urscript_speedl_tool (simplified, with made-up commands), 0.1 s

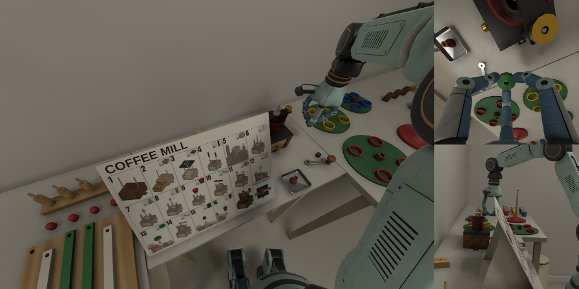R 338 409 428, 0 100 0, 55 0 83, 27, tips 0 -22 146, 18 11 146, -19 11 146. Camera 557, 0 79 61, 100 0 0

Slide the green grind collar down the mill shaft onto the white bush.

speedl(in_tool([0.154, -0.072, -0.162, -0.02, -0.01, 0.06]), a=5)
rq_move(232)
set_thumb([0.000, 0.000, 0.000])
set_index([0.000, 0.000, 0.000])
set_middle([0.000, 0.000, 0.000])
